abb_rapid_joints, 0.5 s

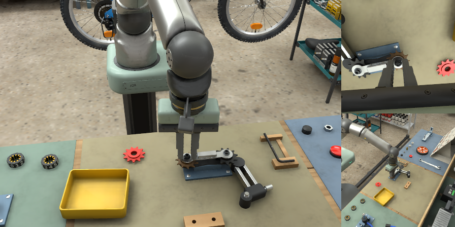R joints -2 37 9 78 -6 65 -161, 635 76 933, 0 0 -100, -14 -99 0, 16. Torso joints 440. Base. Camera 1128 -21 1426, -78 10 -62, 13 99 -1
MoveAbsJ [-1.5,36.9,8.9,78.1,-5.7,65.5,-161.1], vmax, fine, tool0;
g_MoveTo 15.5;
Set_torso [440.0];
Set_base [0.0,0.0,0.0];

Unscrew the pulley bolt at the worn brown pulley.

MoveAbsJ [-8.4,36.2,-1.8,77.9,1.3,65.9,-121.7], vmax, fine, tool0;
Set_base [0.0,0.2,0.0];
